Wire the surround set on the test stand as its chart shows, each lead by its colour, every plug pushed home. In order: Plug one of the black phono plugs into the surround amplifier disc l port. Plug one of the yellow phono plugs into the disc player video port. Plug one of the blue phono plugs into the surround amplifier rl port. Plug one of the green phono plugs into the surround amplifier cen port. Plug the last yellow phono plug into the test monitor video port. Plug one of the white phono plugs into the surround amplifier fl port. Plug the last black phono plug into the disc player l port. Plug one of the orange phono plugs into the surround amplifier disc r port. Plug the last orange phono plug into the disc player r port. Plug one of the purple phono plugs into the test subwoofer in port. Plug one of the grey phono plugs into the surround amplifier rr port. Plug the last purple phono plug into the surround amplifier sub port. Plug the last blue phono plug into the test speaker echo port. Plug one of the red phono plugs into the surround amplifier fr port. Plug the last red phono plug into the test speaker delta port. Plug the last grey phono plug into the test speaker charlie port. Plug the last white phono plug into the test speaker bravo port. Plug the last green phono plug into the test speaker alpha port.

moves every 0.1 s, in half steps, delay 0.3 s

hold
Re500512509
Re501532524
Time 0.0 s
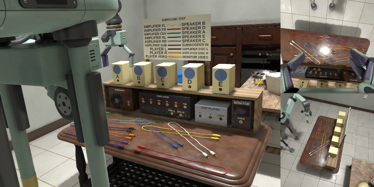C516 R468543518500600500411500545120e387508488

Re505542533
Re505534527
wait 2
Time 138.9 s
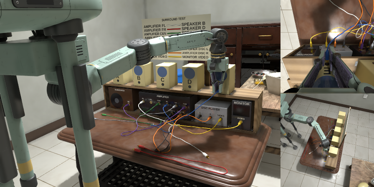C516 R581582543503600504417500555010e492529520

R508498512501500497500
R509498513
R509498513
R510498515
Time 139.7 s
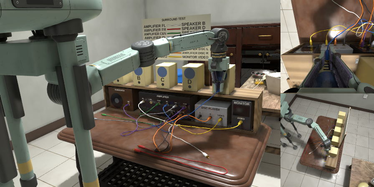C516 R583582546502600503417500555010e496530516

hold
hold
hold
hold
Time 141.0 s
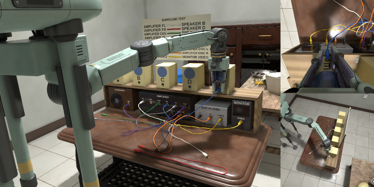C516 R583581546503600504416500555023e495530518

R413490457502480499500e393464563
R398510453502468499500e388466557
R392522458502458499500e391474546
R392528463504452498500
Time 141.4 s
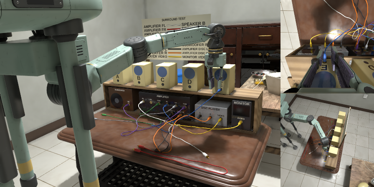C516 R575575541502600505415499553023e485525524

R393532465504452500500e409506533
R393532465503452501500e415512527
R396532467503452501500e422496515
R394534468505450502500e424492509
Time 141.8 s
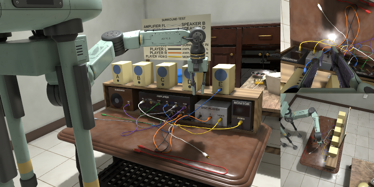C516 R553579532503600510403500526023e461519535

R396534467504450503500e428518514
R394536468504450503500e430524513
R398540471504450503500e435508504
R398542471504450504500
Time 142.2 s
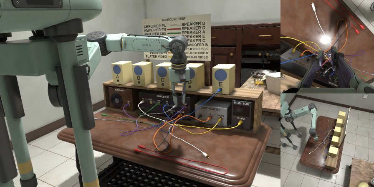C516 R530586524499599514400500490023e443519539

R401550472504452504500
R406558474504454504500
R418574479502462504500
R436582483502474504500e473528505
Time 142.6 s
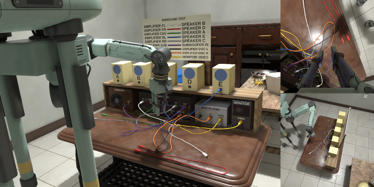C516 R507595518492598516411501454023e428521540

R462570488499486503500e489524505
R481552494
R494528496
R499510498
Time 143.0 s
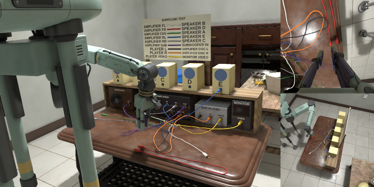C516 R489610513486598516427501431023e419526540

hold
hold
hold
Re503496501
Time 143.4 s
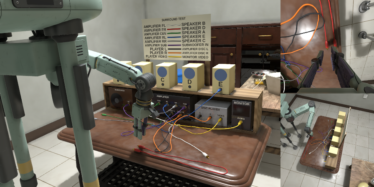C516 R487618512485598515429500430023e419529541

R500502500e504494503
Re506492504
R500502500e506488504
Re509488504
Re509488504
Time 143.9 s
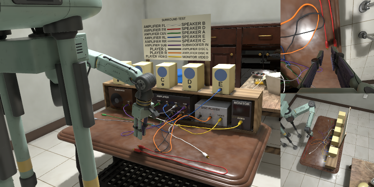C516 R486618512485598515429500430023e420528541

Re509486504
Re509486504
Re509484504
Re506488504
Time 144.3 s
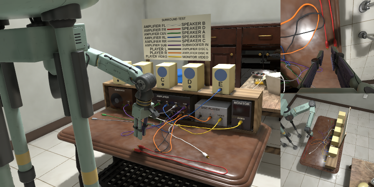C516 R487618512484598515429500430023e421526542

R500498500e508488503
Re505488502
R500498500e507488501
hold
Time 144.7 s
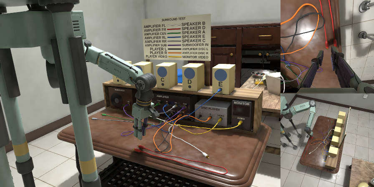C516 R487618512485598515429500430023e423523543

hold
hold
hold
hold
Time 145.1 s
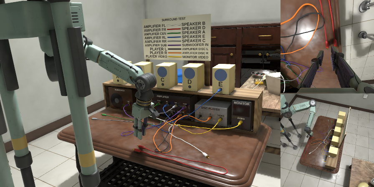C516 R487618512485598515429500430023e424520544

hold
R504516498502492499500e494546501
R509534495502484499500e479608495
R510546497500484500500e476624488
R505548497500490500500e485598483
